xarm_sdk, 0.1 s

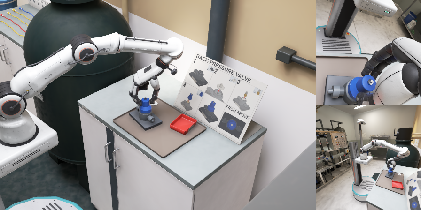R 604 -231 977, 0 -3 -100, -77 64 -2, 37, tips 22 37 176, 33 95 178, 9 95 178, -14 57 94, -30 55 84. Camera -477 -1286 2055, 60 54 -59, 68 -73 2
arm.set_servo_cartesian([603.8, -230.6, 977.2, -179.0, -1.3, -130.0])
arm.set_gripper_position(229)
arm.move_thumb(21.7, 37.4, 176.1)
arm.move_index(33.2, 95.4, 177.8)
arm.move_middle(9.2, 95.2, 177.9)
arm.move_ring(-14.3, 56.8, 94.0)
arm.move_little(-30.5, 55.4, 84.4)

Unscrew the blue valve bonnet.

arm.set_servo_cartesian([603.0, -231.6, 977.9, -179.0, -0.3, -149.0])
arm.set_gripper_position(163)
arm.move_thumb(22.7, 49.4, 174.1)
arm.move_index(33.2, 89.4, 176.8)
arm.move_middle(8.2, 88.2, 175.9)
arm.move_ring(-14.3, 57.8, 90.9)
arm.move_little(-29.5, 56.4, 82.5)
